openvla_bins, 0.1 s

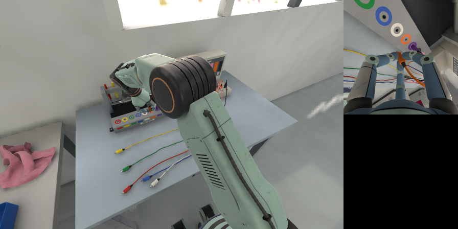R -119 -32 752, 27 46 84, 69 -70 16, 10, tips 0 -14 144, 11 5 144, -12 6 145. Base. Camera 631, 0 -69 -73

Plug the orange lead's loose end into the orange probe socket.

128 125 133 129 130 126 0 128 128 128 128 128 128 128 128 128 128 128 128
